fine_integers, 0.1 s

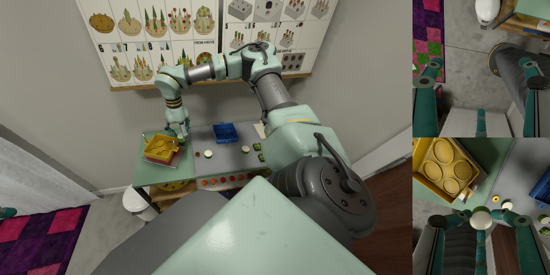R 483 -231 182, -11 1 -99, -63 -77 6, 40, tips 0 -28 146, 24 14 146, -25 14 146. L 369 288 336, 0 0 -100, 19 -98 0, 142, tips 0 82 147, 71 -41 147, -71 -41 147. Base. Head -39 48. Camera 87 -49 633, 52 -42 -75, -63 -78 0
48260,-23099,18180,29326,-10481,-1666,4036,0,-2779,14630,2426,1411,14626,-2483,1436,14602,36934,28782,33619,31253,2970,-31,14210,0,8201,14657,7110,-4105,14652,-7109,-4104,14653,0,0,0,-6835,8375

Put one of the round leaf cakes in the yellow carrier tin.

51461,-17773,19200,29300,-10470,-2120,2547,0,-1980,14345,1369,735,14194,-1392,813,14180,36914,28823,33602,31245,2971,-43,14210,0,8202,14656,7110,-4105,14652,-7110,-4105,14652,-12,4,2,-6831,8374
